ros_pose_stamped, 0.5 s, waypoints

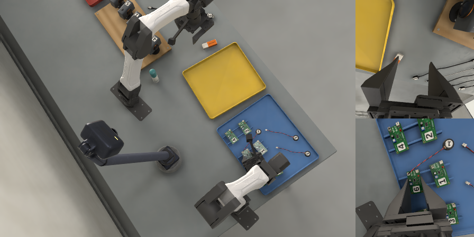R 230 -205 18, 12 41 -91, 96 -28 0, 29. L 396 297 97, 1 3 -100, 0 100 3, 75. Camera -77 -453 1834, 11 29 -95, 72 -68 -12
right_pose: {position: {x: 0.2297, y: -0.2050, z: 0.0179}, orientation: {x: -0.782, y: -0.585, z: -0.172, w: 0.131}}
right_gripper: {position: 0.0290}
left_pose: {position: {x: 0.3958, y: 0.2972, z: 0.0974}, orientation: {x: 0.001, y: 1.000, z: 0.016, w: 0.006}}
left_gripper: {position: 0.0750}

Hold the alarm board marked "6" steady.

right_pose: {position: {x: 0.2417, y: -0.2063, z: 0.0476}, orientation: {x: -0.705, y: -0.696, z: -0.134, w: 0.030}}
right_gripper: {position: 0.0190}
